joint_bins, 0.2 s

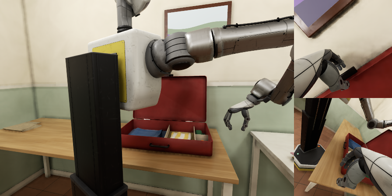R joints 78 80 -115 95 -32 51 65, 490 -341 233, 0 0 -100, -26 96 0, 39, tips 14 23 134, 25 78 135, 6 79 135, -12 79 132. L joints 57 16 -4 85 -16 -90 33, 820 309 518, 37 19 -91, -80 -42 -42, 44, tips 14 -21 134, 25 -81 136, 6 -81 136, -11 -82 132. Torso joints 883. Base. Camera -393 -532 509, 73 67 -14, 67 -74 -2

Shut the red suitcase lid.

128 128 128 128 128 128 128 97 128 128 128 128 128 128 128 128 128 128 128 128 124 128 127 130 129 130 128 107 128 128 128 128 128 128 128 128 128 128 128 128 128 128 128 128
